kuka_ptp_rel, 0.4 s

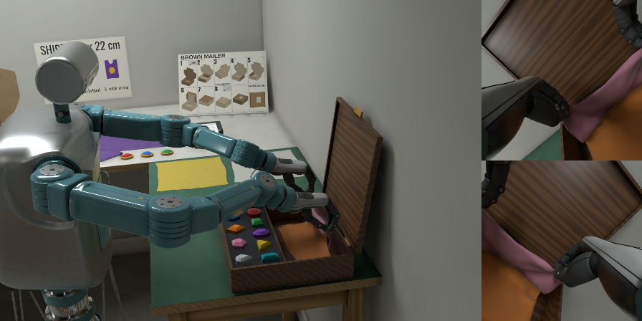R joints 94 38 -93 79 33 -46 68, 729 -226 127, 39 0 -92, 92 0 39, 0, tips 16 44 122, 22 56 125, 4 54 123. L joints 89 -3 -83 52 22 -59 71, 729 -32 129, 39 0 -92, -92 0 -39, 0, tips 17 -43 123, 22 -56 125, 5 -52 124. Torso joints 268. Base. Camera 342 -1460 899, 13 90 -41, 99 -16 -5

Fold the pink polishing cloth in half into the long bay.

R: PTP_REL {A1 0.96, A2 1.32, A3 -0.46, A4 2.85, A5 6.56, A6 -3.59, A7 -3.47}
L: PTP_REL {A1 0.17, A2 1.40, A3 0.25, A4 3.82, A5 5.81, A6 -4.19, A7 -1.86}
